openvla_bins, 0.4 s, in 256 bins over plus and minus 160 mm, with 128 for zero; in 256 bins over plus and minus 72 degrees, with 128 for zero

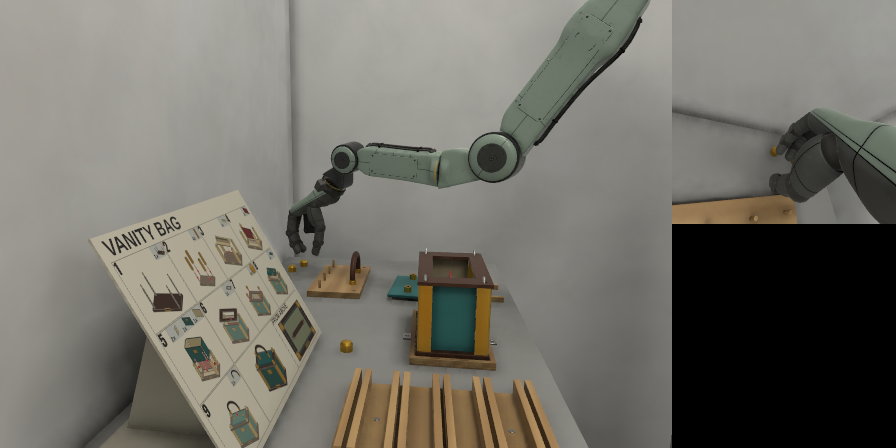R -73 61 1323, 2 98 17, -79 -9 61, 32, tips 20 31 149, 31 82 150, 8 82 150, -13 49 80. Base. Camera 373, -1 -98 -18

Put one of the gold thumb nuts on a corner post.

100 138 151 128 129 128 70 128 128 128 128 128 128 128 128 128 128 128 128 128 128 128
